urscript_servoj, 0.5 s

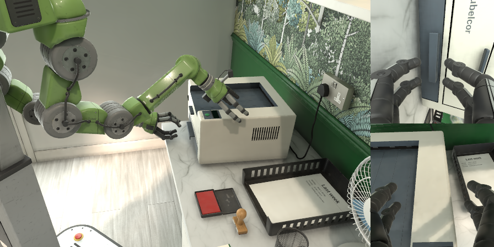R joints 19 -21 74 64 131 89 -88, 565 -464 241, 48 -57 -67, -76 -65 0, 111, tips 18 -63 146, 18 63 146, -18 64 147, -18 -64 147. L joints -35 -11 38 53 65 -18 121, 537 -198 67, 61 -72 -31, 20 -24 95, 36, tips 18 26 147, 18 -26 147, -18 -26 147, -18 26 147. Torso joints 687. Camera -368 -858 791, 70 47 -53, 56 -83 0
servoj([0.3278, -0.3693, 1.2897, 1.1155, 2.2808, 1.5446, -1.5276]) # right
rq_move(31) # right
set_thumb([0.018, -0.063, 0.146]) # right
set_index([0.018, 0.063, 0.146]) # right
set_middle([-0.018, 0.064, 0.147]) # right
set_ring([-0.018, -0.064, 0.147]) # right
servoj([-0.6144, -0.1935, 0.6637, 0.9173, 1.1267, -0.3215, 2.1158]) # left
rq_move(181) # left
set_thumb([0.018, 0.026, 0.147]) # left
set_index([0.018, -0.026, 0.147]) # left
set_middle([-0.018, -0.026, 0.147]) # left
set_ring([-0.018, 0.026, 0.147]) # left
set_torso([0.687])

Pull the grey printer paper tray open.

servoj([0.3543, -0.3062, 1.2042, 1.0642, 2.3273, 1.4459, -1.4823]) # right
rq_move(106) # right
set_thumb([0.018, -0.048, 0.146]) # right
set_index([0.018, 0.039, 0.146]) # right
set_middle([-0.018, 0.041, 0.147]) # right
set_ring([-0.018, -0.041, 0.147]) # right
servoj([-0.6301, 0.0212, 0.4584, 0.8713, 1.2607, -0.2923, 1.9661]) # left
